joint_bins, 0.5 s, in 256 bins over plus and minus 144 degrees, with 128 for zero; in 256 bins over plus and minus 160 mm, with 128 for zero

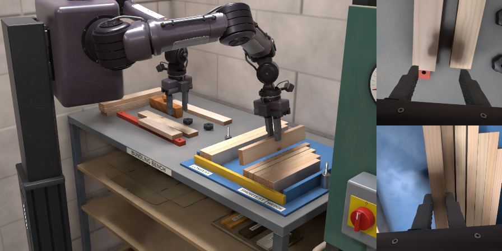R joints 100 18 -124 69 -71 11 -53, 592 -196 111, 5 -18 -98, 24 -95 19, 19. L joints 98 44 -112 112 -72 -1 80, 430 178 117, 0 0 -100, 97 24 0, 59. Torso joints 812. Base. Camera -282 -1319 685, 42 83 -36, 89 -45 -1

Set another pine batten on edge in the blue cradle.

123 125 126 124 131 125 129 29 127 138 124 122 131 127 111 137 132 128 128 128
